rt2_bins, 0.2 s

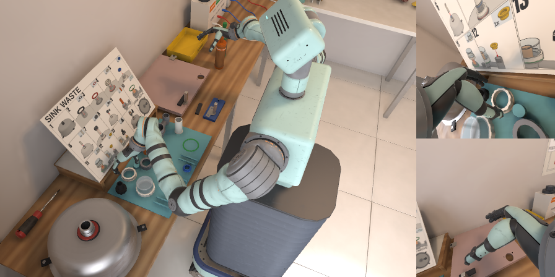R 421 -404 1057, 52 63 -57, 77 -64 0, 81, tips 13 -10 103, 18 89 104, 3 90 105. L 503 141 828, 0 -1 -100, -57 -82 0, 65, tips 13 -1 105, 20 -78 106, 6 -78 105. Base. Camera 30 681 1839, 19 -61 -77, -93 -37 6

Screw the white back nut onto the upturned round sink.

0 128 128 128 128 128 128 0 128 128 128 128 128 128 128 128 128 128 128 127 128 128 128 49 128 128 128 128 128 128 128 128 128 128 128 128
